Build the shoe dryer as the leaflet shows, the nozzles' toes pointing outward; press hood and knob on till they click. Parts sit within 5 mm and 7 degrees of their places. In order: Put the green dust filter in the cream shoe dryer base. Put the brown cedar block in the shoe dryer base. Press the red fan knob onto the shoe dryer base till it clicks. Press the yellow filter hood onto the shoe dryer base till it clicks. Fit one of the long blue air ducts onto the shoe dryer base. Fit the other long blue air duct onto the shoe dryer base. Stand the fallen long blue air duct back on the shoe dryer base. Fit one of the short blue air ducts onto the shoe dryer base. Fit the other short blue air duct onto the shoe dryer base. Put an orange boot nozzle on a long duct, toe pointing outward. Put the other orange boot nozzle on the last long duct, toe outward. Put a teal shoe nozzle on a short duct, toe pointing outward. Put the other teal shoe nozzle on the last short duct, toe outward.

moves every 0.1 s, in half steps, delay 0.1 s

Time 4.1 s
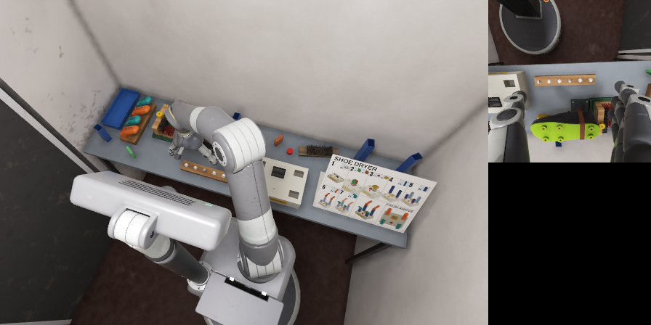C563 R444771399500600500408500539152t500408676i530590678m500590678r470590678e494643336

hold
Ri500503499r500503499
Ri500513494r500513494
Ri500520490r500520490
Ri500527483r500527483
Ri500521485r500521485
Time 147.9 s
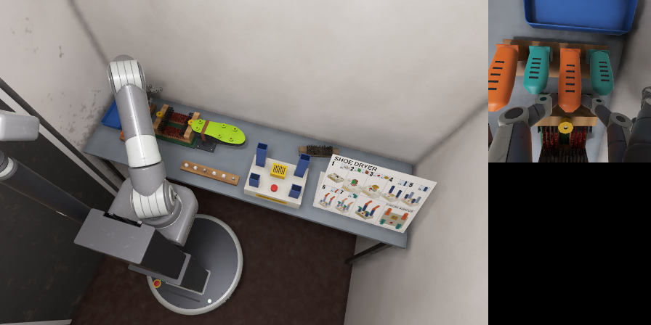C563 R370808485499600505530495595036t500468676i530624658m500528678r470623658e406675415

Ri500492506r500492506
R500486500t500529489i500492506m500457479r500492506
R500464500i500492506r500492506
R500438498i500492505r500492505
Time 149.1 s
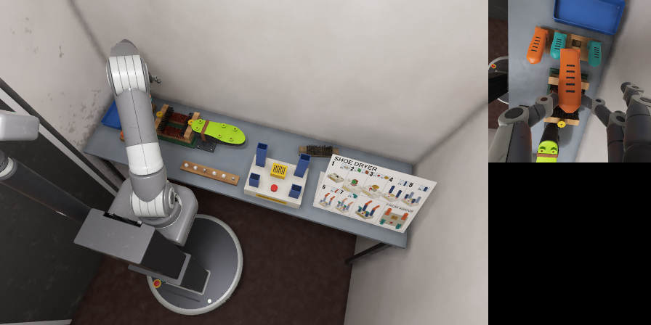C563 R385774476498600506513494599034t500470675i530599675m500528677r470599675e420651395

R604472432498466498500i500497501r500497501
R607472436498466500500
R609472437498466500500
R610472441498468498500
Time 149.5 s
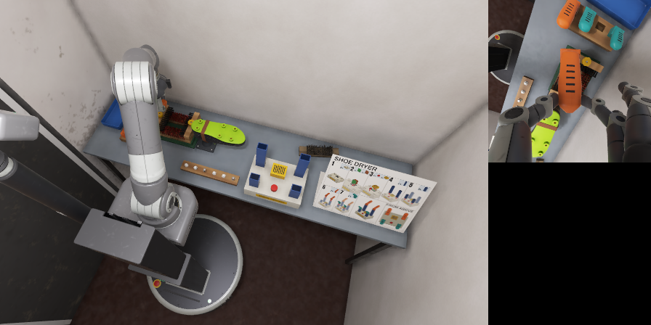C563 R408767461497600506488494599034t500470675i530595676m500528677r470595676e430641379

R610472443498468498500
R613472447498466498500
R616472450498466498500
R617472456498466500500
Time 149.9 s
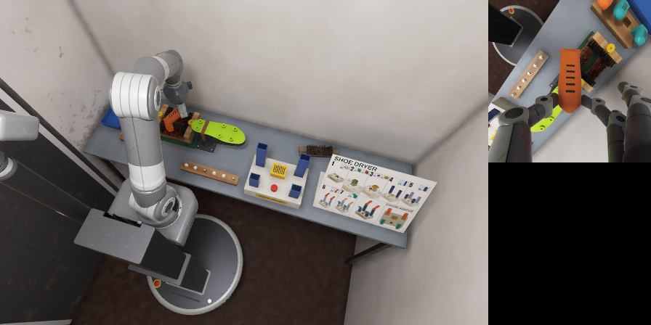C563 R432761448496600505463494593034t500470675i530595676m500528677r470595676e435636364

R618472460498466500500
R619472464498466498500
R620472468498466498500
R621472473498466498500
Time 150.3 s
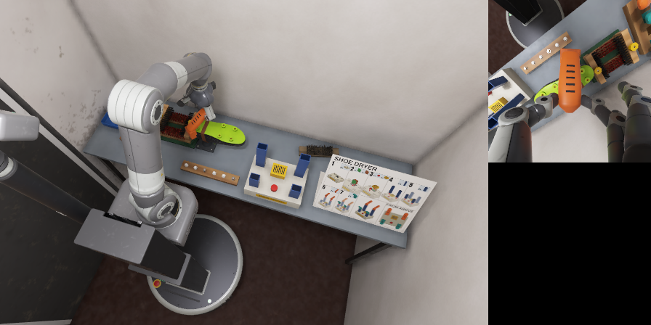C563 R457754439495600504440494580034t500470675i530595676m500528677r470595676e437634356

R622472479500468498500
R622472486500468498500
R622472488500466498500
R622472488500466498500
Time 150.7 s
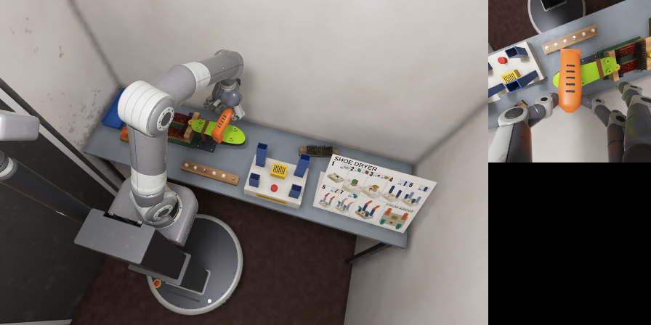C563 R484748434495600502421495562034t500470675i530595676m500528677r470595676e444635356

R622472488500468500500
R618478488500470500500
R608490491500470498500e564528511
R580508493500478498500
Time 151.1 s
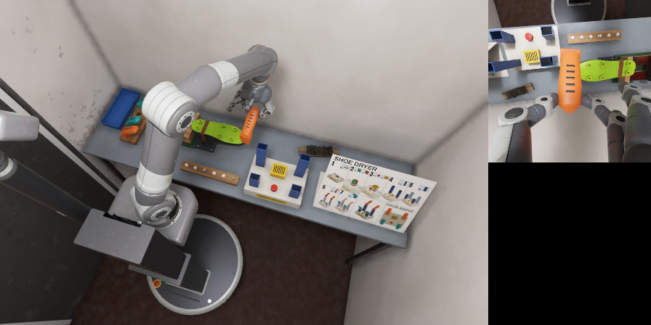C563 R511742432494600501409494540034t500470675i530595676m500528677r470595676e456639358

R544528494500488498500
R514530499
R502516502
hold
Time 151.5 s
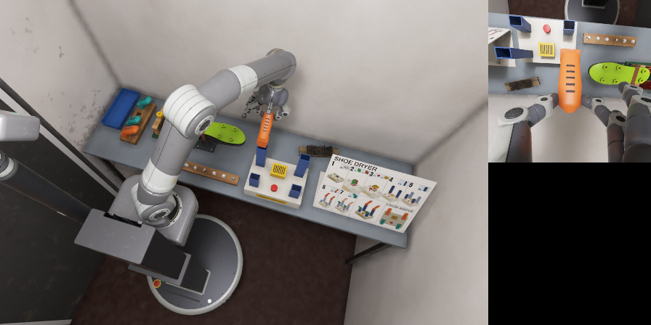C563 R522747430495600500405495529034t500470675i530595676m500528677r470595676e465644360

R498500498
hold
hold
hold
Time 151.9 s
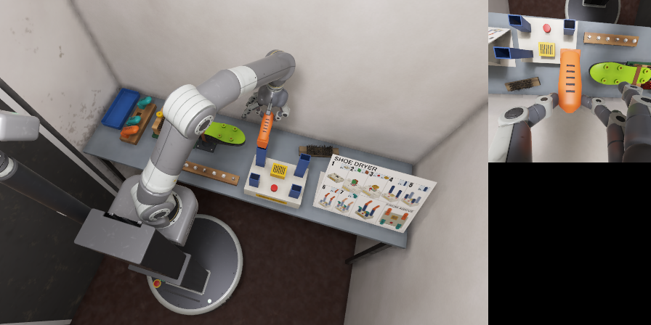C563 R522747430495600500405495529034t500470675i530595676m500528677r470595676e465644360

hold
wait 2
R500504502
R500508502498498502500
R502510502
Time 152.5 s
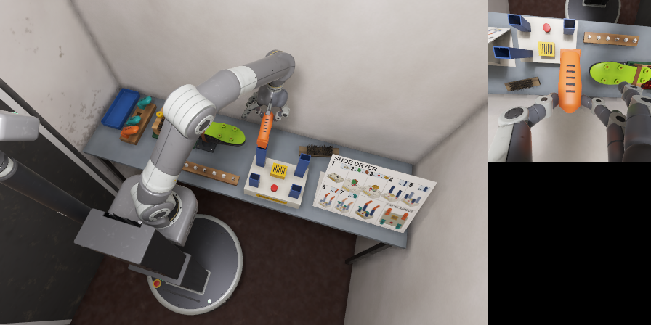C563 R522748431495600500405495529034t500470675i530595676m500528677r470595676e465644360

R502510500
R500512498
R498516498
R500520500
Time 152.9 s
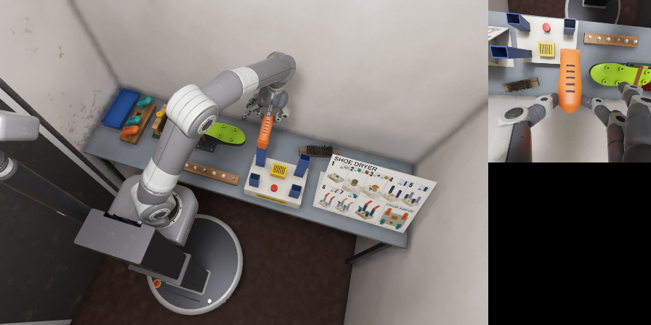C563 R522750430494600500404495529034t500470675i530595676m500528677r470595676e466645361

R500520502
R500518502
R500516502498500500500
R501514506492500502500
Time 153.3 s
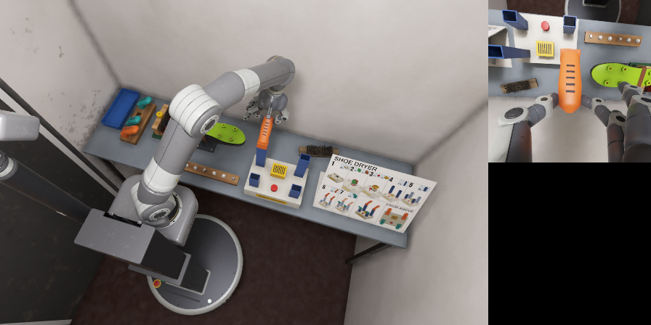C563 R522755431494600499404494529034t500470675i530595676m500528677r470595676e468646362

R503512512488500503500
R502506510490500502500
hold
hold
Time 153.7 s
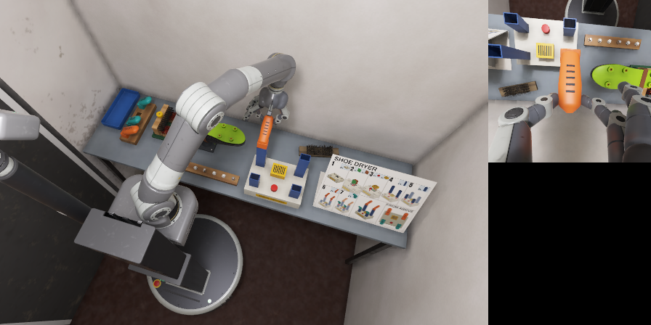C563 R523756433492599493404495529034t500470675i530595676m500528677r470595676e470649366

R502502498
Rt500522492m500466486
Rt500507498m500488497
Rt500499500m500501500
